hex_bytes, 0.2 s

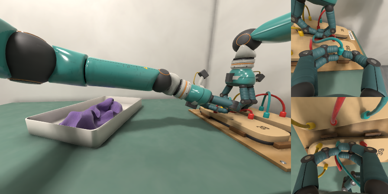R 336 119 362, 0 100 1, 6 1 -100, 0, tips 0 -9 128, 12 5 129, -12 4 129. L 263 97 289, 93 36 -11, -3 -22 -97, 7, tips 0 14 129, 12 -10 131, -12 -9 130. Base. Camera 160, 0 20 98, 100 0 0

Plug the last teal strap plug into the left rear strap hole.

8017F8782800800800FFF8007C681780084681880083A818800800800800800800FFF800800800800800800800800800800800800
